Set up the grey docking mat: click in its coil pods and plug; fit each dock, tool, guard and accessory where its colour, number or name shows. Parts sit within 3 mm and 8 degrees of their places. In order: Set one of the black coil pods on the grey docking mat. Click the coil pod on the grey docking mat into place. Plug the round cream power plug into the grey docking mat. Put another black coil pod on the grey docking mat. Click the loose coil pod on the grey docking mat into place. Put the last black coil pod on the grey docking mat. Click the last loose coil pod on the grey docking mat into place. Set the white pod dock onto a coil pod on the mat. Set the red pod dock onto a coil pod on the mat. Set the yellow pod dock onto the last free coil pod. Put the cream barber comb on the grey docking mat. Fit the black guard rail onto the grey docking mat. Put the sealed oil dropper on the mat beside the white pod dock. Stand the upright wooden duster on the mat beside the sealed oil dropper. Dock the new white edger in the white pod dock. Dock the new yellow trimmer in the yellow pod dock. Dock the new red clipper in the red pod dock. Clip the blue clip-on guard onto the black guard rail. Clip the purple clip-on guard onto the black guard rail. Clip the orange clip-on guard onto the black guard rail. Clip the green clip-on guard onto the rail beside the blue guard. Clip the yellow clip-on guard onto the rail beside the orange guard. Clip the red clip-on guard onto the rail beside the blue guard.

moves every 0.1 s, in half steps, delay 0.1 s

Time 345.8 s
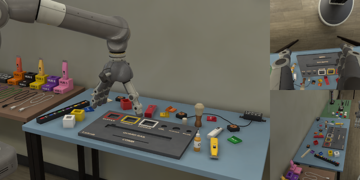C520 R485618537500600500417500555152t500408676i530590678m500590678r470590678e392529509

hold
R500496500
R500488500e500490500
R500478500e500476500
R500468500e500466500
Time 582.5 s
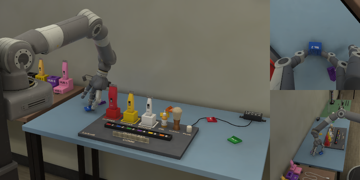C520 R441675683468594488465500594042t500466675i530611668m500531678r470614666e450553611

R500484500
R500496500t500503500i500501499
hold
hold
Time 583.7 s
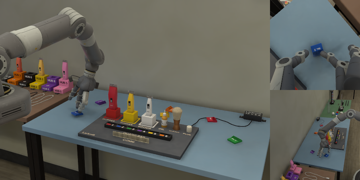C520 R425671662468594488465500594037t500468675i530610668m500528677r470613667e435550592

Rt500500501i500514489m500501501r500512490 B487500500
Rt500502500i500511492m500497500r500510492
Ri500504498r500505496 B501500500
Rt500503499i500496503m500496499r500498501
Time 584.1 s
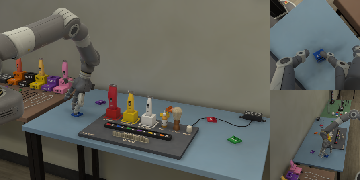C520 R422671659468594488465500594033t500470676i530621660m500526678r470622660e431550586

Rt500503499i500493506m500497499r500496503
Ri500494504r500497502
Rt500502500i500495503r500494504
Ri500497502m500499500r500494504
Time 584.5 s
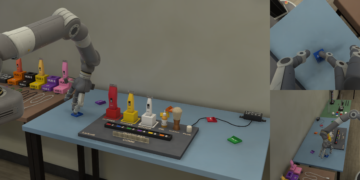C520 R421671658468594488465500593027t500472675i530613666m500523677r470617663e431550586

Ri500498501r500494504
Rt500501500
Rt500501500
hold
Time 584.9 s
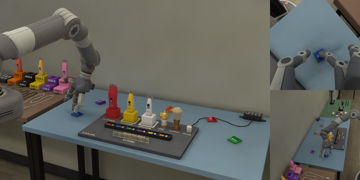C520 R421671658468594488465500594025t500474675i530610668m500522677r470611668e431550586

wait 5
Ri500501500
Rt500496501i500505497m500505501r500505497
Rt500490501i500510493m500512501r500511492
Rt500487501i500512490m500515501r500512490
Rr500509493
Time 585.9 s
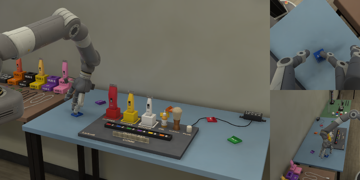C520 R421671658468594488465500594037t500469676i530617663m500529678r470618663e431550586

Rr500505496
hold
hold
Rt500499500i500501500
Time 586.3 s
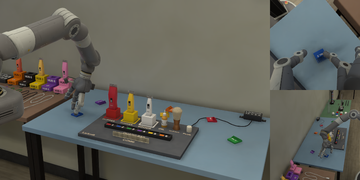C520 R421671658468594488465500594053t500461676i530624657m500537678r470624658e431550586

hold
hold
R500492500
R500486500
